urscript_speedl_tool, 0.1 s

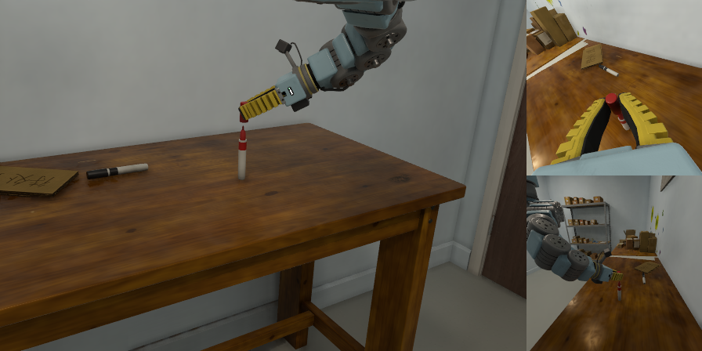R -28 258 1052, -86 50 8, 10 1 100, 14. Camera 414, 2 36 93, 100 -4 0

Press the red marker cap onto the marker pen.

speedl(in_tool([-0.056, 0.007, 0.036, 0.00, 0.00, 0.00]), a=5)
rq_move(236)
